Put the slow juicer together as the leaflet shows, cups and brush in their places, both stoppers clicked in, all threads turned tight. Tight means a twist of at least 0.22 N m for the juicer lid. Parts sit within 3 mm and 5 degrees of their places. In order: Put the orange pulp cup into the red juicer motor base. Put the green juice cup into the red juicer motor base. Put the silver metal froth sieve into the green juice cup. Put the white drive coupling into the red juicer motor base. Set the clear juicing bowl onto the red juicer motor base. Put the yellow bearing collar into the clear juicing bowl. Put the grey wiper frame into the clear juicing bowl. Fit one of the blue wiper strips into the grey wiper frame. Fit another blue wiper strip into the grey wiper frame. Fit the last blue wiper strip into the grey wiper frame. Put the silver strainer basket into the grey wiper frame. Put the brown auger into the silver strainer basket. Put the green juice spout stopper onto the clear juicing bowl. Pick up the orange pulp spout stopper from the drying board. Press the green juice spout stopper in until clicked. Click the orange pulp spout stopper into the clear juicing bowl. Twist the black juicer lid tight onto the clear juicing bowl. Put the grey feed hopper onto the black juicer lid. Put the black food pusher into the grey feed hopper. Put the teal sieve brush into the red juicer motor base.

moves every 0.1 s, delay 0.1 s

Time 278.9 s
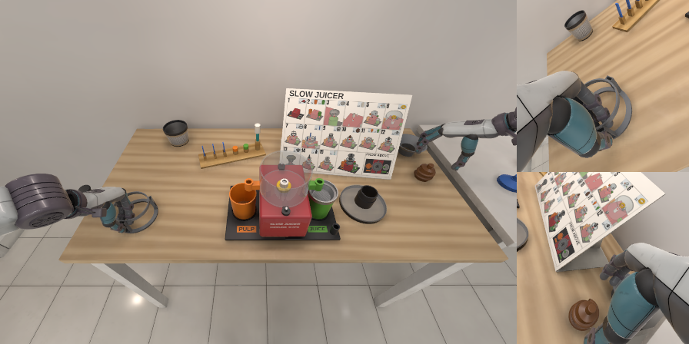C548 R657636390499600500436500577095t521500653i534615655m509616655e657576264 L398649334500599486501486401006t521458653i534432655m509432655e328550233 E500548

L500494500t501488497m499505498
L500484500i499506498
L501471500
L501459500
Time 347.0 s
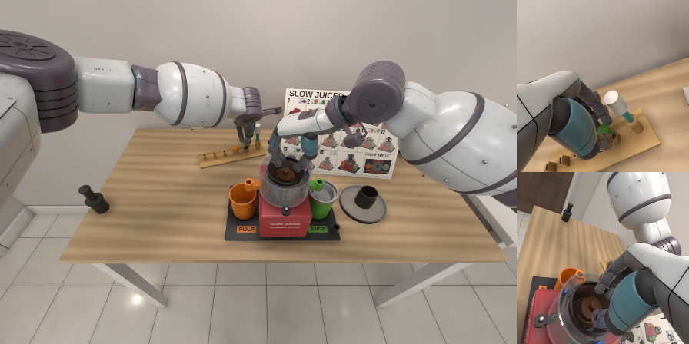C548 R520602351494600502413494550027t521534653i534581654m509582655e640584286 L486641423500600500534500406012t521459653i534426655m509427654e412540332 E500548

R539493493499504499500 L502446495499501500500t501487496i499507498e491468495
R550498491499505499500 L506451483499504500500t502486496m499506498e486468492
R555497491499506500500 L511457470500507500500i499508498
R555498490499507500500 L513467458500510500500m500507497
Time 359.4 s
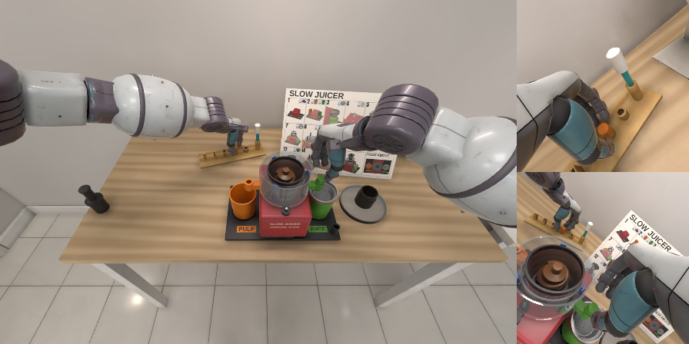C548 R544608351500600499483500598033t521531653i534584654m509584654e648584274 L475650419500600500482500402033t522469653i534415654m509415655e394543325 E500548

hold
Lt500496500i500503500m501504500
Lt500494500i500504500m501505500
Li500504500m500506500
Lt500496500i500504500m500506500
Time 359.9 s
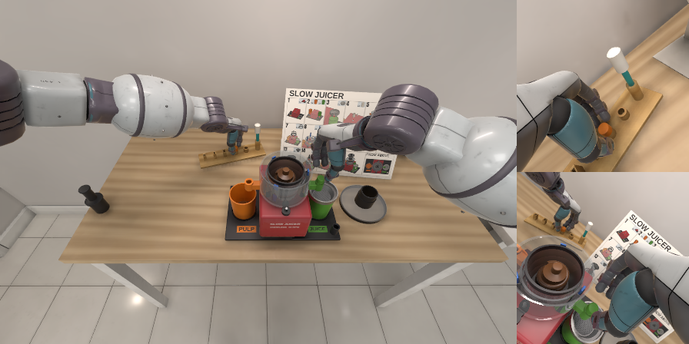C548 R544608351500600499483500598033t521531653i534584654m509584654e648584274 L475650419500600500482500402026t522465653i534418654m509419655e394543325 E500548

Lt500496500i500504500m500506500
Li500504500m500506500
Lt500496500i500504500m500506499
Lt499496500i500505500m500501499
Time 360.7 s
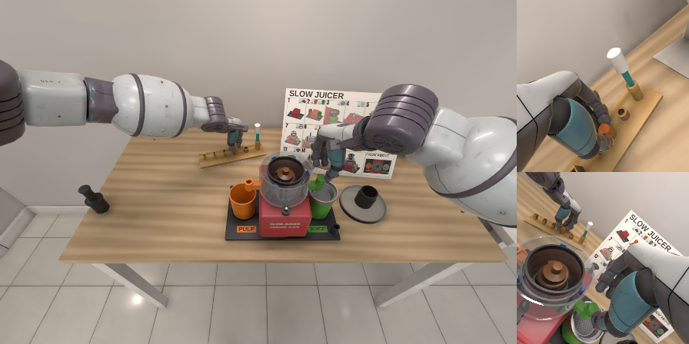C548 R544608351500600499483500598033t521531653i534584654m509584654e648584274 L475650419500600500482500402014t522459653i533424654m509427654e394543325 E500548

L500494500m500505498
L500484500i500505499
L500472499
L501463496e493477496
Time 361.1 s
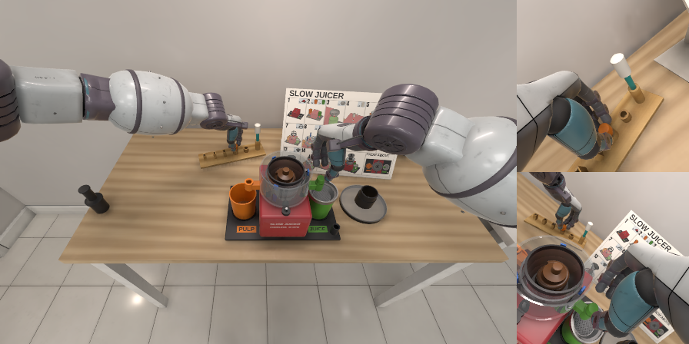C548 R544608351499600499483500598033t521531653i534584654m509584654e648584274 L475646419500600500482500402012t522458653i534424654m509428654e393542324 E500548

L503460488e492473495
L507464474t501491498
L509470461t501490497i498505498m500505498
L511472455t501489497i498506498m500506498e484482489
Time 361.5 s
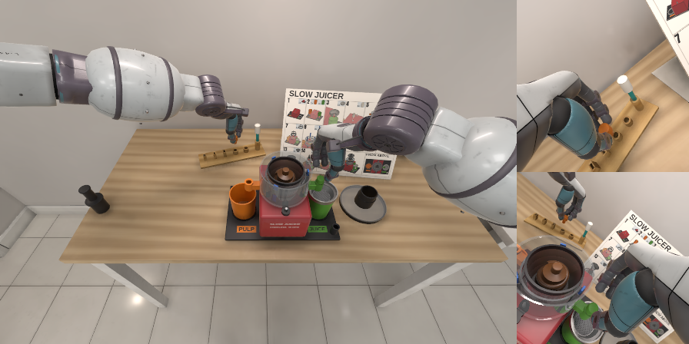C548 R544608351499600499483500598033t521531653i534584654m509584654e648584274 L477630411500600501483501402012t522458653i534424654m509428654e388532321 E500548

L511472454t501488497e486480489
L512473453i499507498e489481490
L512472454e490481490
L512473453e490482490
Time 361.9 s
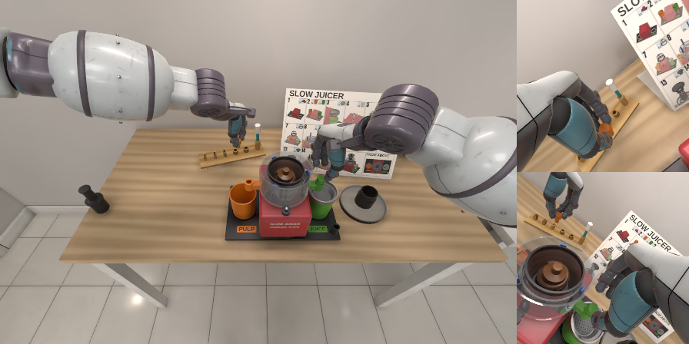C548 R544608351499600500483500598033t521531653i534584654m509584654e648584274 L482618392500600501482501402011t522458653i534424654m509428655e381524316 E500548

L511473453e493482491
L512473453e495481492
L512472454e497483494
L512472454e500483494
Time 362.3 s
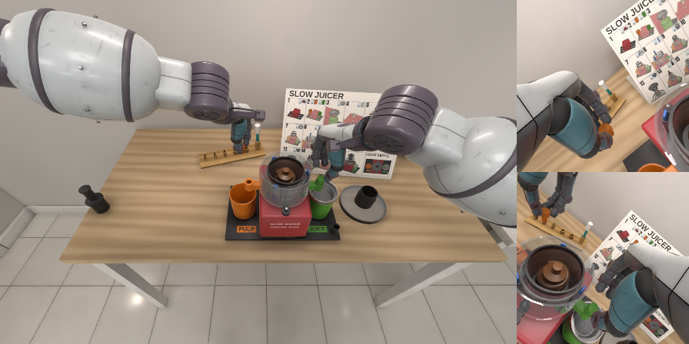C548 R544608351499600500483500598033t521531653i534584654m509584654e648584274 L487606372501600501483501402011t522458653i534424654m509428655e377517312 E500548

L511478455e500483495
L510480461
L508496470
L505516482
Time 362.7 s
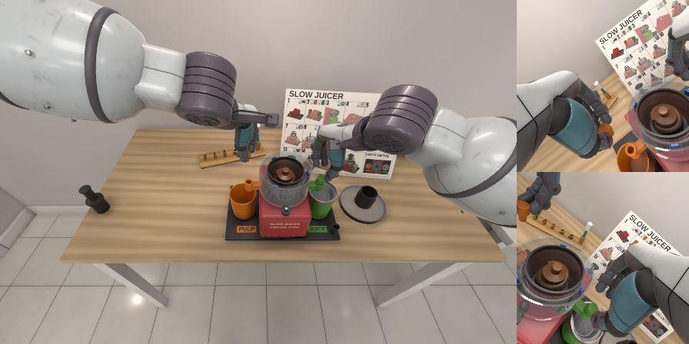C548 R544608351499600500483500598033t521531653i534584654m509584654e648584274 L491597354501600501482501402011t522458653i534424654m509428655e376510309 E500548

L503527492e505513508
L501528498t501493498i499505499m500504499e506512508
L500520500e503509505
L500509500m499504498e502507502
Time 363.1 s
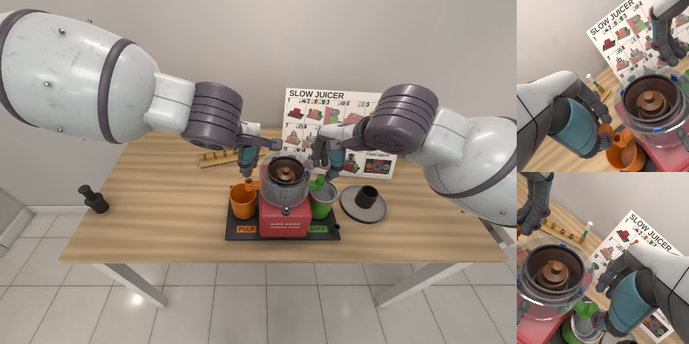C548 R544608351500600499483501598033t521531653i534584654m509584654e648583274 L492607350500600500482500402012t522458653i534424655m509428655e378514311 E500548

hold
hold
hold
L500500500
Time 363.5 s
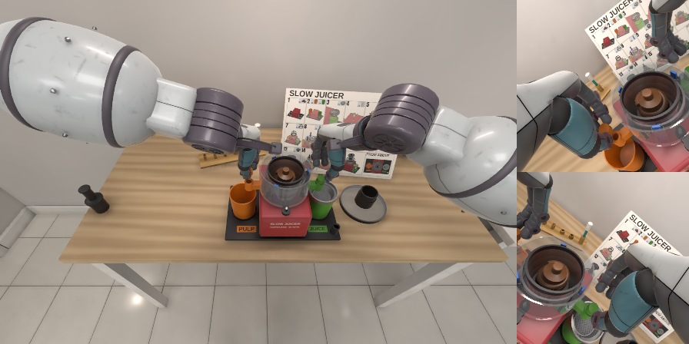C548 R544608351500600500483500598033t521531653i534584654m509584654e648584274 L492608350500600500482500402012t522458653i534424655m508428654e378516313 E500548

R500502500 L500500500
R501509500 L500503500499499500500
R501516499501500499500 L500507501
R501520499 L500510501499500500500
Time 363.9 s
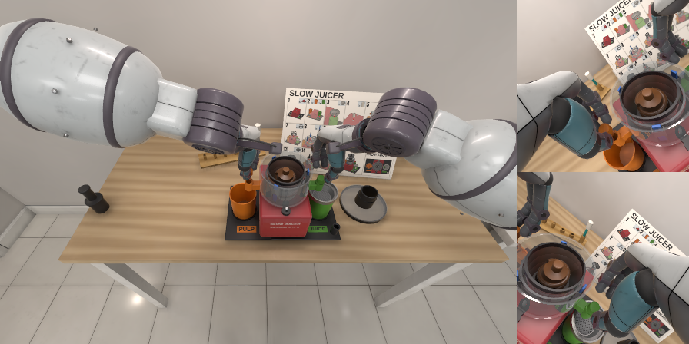C548 R544610351500600500483500598033t521531653i534584654m509584654e648584274 L492609350500600499483499401012t522458653i534424655m508428654e378516313 E500548

R500518500 L500510501
R500511500 L500510500
L500511500
L500511500
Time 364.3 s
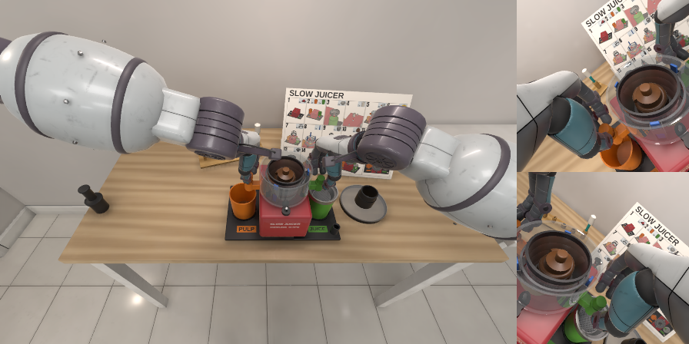C548 R544616350500600500483500598033t521531653i534584654m509584654e648587271 L492613350500600498483498401012t522458653i534424655m508428654e379519313 E500548

L500509500t500492497i499505498e502504502
L500505500e502499501
L500502500e500499500
hold
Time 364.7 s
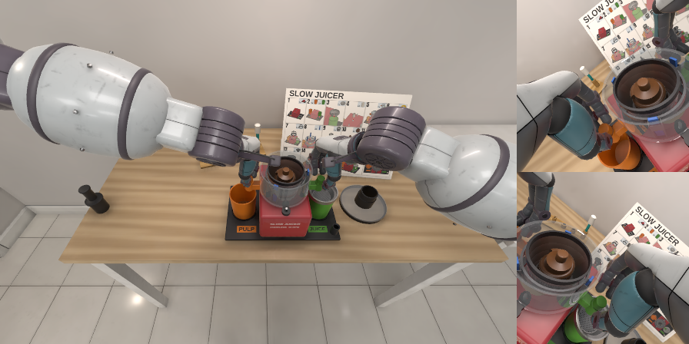C548 R544617351500600500483500598033t521531653i534584654m509584654e648587271 L492617351500600499483499401012t522458652i534425654m508429654e379521314 E500548

Lt500492498m501502499
Rt500501500i500499500m500498500 Lt500490497i499506498m500504499
Rt500505500i500496500m500495500 Lt501483495i498509497m500507497
Rm500495500 Lt502482495i498510497m499508497
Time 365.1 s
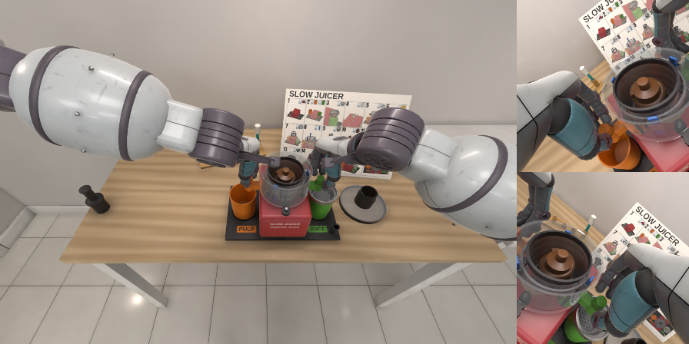C548 R544617351500600500483500598032t521532653i534584654m509583654e648587271 L492617351500600498483499401012t521458652i534425654m509428655e379522314 E500548

Ri500496500m500495500
Rt500503500i500496500m500495500 Lt502482494
Rt500503500i500496500m500495500 Lm500508496
Rt500503500i500496500m500495500
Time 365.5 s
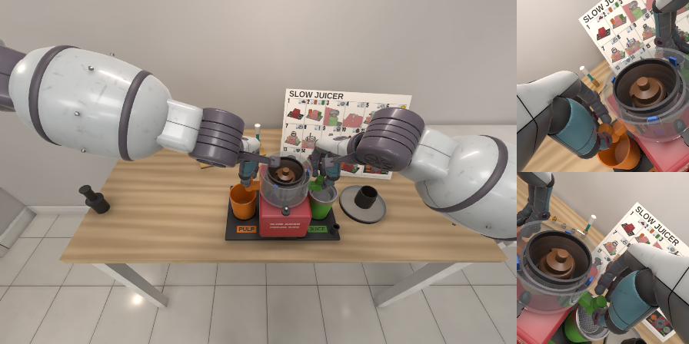C548 R544617351500600500483500598020t522537653i534579654m509576655e648587271 L492617351500600499483499401010t521457652i533424654m508428655e379522315 E500548

Rt500503500i500496500m500495500
Rt500503500i500498500m500495500
Rt500504500i500501500m500499500
Rt500505499i499497499m500497498
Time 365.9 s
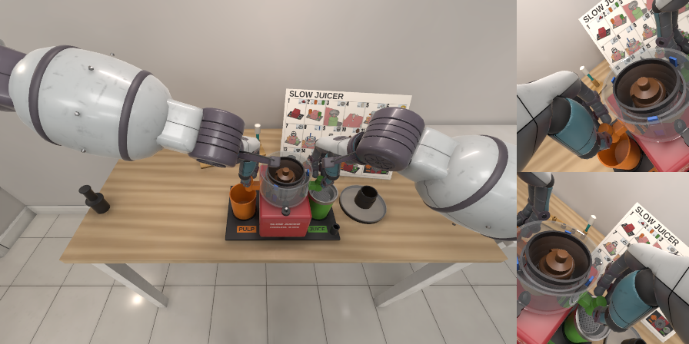C548 R544617351500600500483500598014t522539653i534576655m509572655e648587271 L492617351500600498483499401010t521457652i533424654m509428654e379522314 E500548

Rt501515495i499491497m499493496
Rt502519494i498489497m499490495
hold
R500501500t501518494i498488496
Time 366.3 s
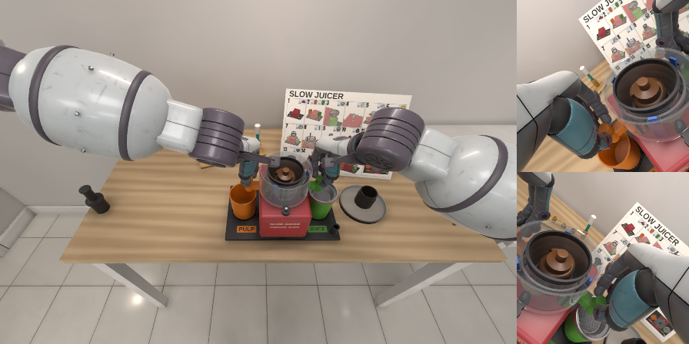C548 R544617351500600500483500598010t522542652i534575655m508570653e648587271 L492617351500600498483499401010t521457652i533424654m509428654e379522314 E500548

R500504500t501519494i498487496m500492497 L500503500
R500507500m500491497 L500507500
R500511500t502522492i497487496m500490496 L500510500
R500514500t502525490i497485495m499489495 L500514500t502480493i498512496m500510496
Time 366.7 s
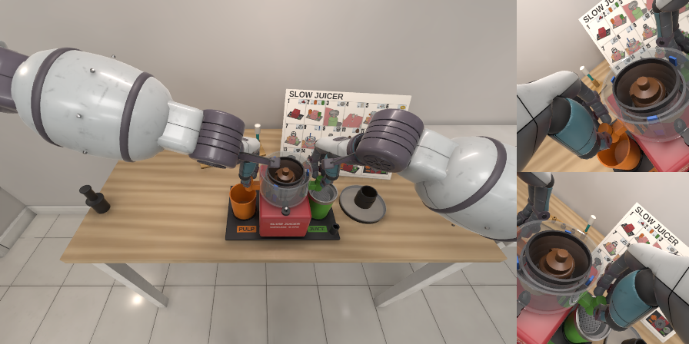C548 R544618351500600501483499598009t522542653i534575654m509569654e648587272 L492618351500600499483499401010t521457652i533424654m509428654e379522315 E500548

R500517500t503526490i497486495m499488494 L500517501t503477492m499512495
R500520501 L500519500t504474490i498513495m499513494
L500519500
Lt504474490
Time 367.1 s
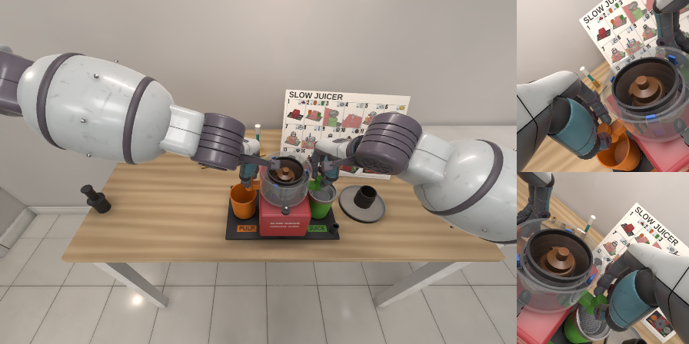C547 R545619352500600502483498598008t522543652i534575654m508568653e649588272 L492619352500600501483501401010t520457652i533425654m508428653e380524317 E500548

R500514502 L500514501i498512496
R500510501 L500510501
R500505501 L500505501e500498500
R500502501 L500502500e501495500
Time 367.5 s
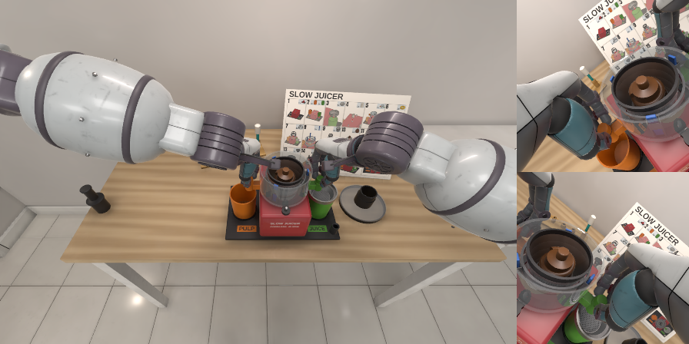C548 R545618351500600502483498598008t522543652i534575654m508568653e649588271 L492618351500600500483500401010t520457652i533425654m508428653e379524316 E500548

R500502501 L500501500
hold
hold
R500502501t502523492i498487496m500491496 Lt503477492i498512496m500512495
Rt501516495i498490497m500494497 Lt502484495i499508498m500509497
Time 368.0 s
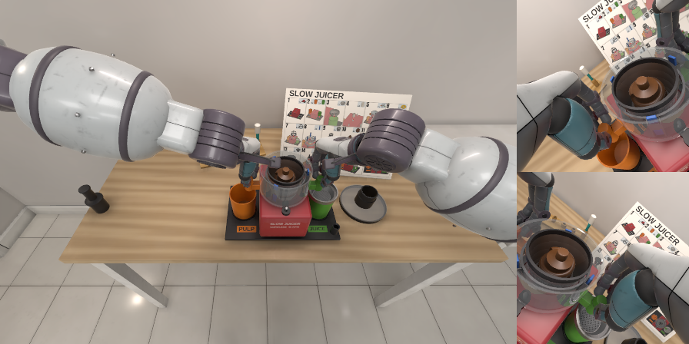C548 R544617351500600501482499598008t522543652i534575654m508568653e648587271 L492617350500600499483499401010t521457652i533425654m508428654e380521315 E500548

Rt501510497i498493498m500496498 Lt501489497i499506499m500507498
R499501500t500507498i498494498m500497499 L500502501t501493498i499504499m500505498
R499500500t500505499i499495499m501499500 L500501500t501495499i499503499m500504498
R500498500t500504499i499496499 L500499500t500496499i500502499m500503499
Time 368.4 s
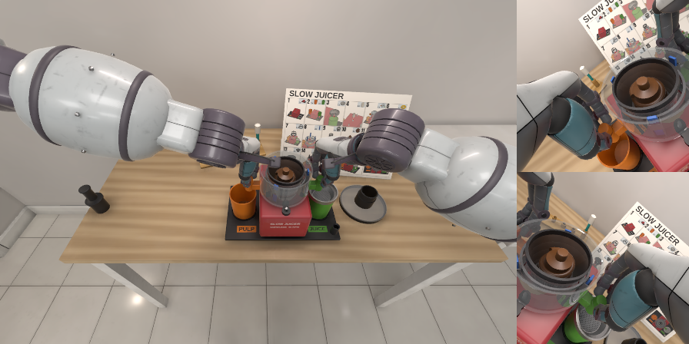C548 R544617351500600501483499598010t522542652i534576655m508569654e648588271 L492617351500600499483499401011t521458652i533425654m509429654e379521315 E500548

R500496500t500503499i499497499m501500499 L500497500t500497499i500501499m500502499
R499495500t500502499m500500499 L500496500t500498500i500501500m500501500
R499496500i499497499
Rt499501500 Li500501500
